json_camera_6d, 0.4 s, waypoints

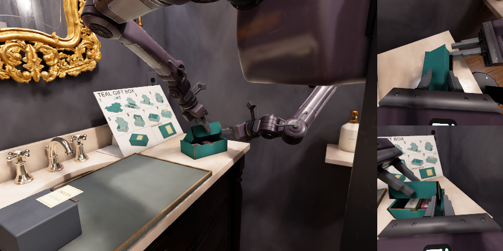R 157 23 934, -57 9 82, 80 -19 58, 16. L 66 7 921, 48 69 54, 53 27 -81, 41. Base. Camera 344, -3 -97 -24
{"right": {"position": [0.157, 0.023, 0.934], "rotation": [-0.201, -0.979, -0.038, 0.795, -0.186, 0.577], "gripper": 0.016}, "left": {"position": [0.066, 0.007, 0.921], "rotation": [0.700, -0.674, 0.237, 0.529, 0.266, -0.805], "gripper": 0.041}, "base": [0.000, 0.000, 0.000]}

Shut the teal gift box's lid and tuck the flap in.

{"right": {"position": [0.189, 0.016, 0.954], "rotation": [-0.472, -0.867, -0.163, 0.300, -0.332, 0.894], "gripper": 0.016}, "left": {"position": [0.076, 0.033, 0.913], "rotation": [0.779, -0.613, 0.132, 0.510, 0.497, -0.702], "gripper": 0.040}, "base": [0.000, 0.000, 0.000]}
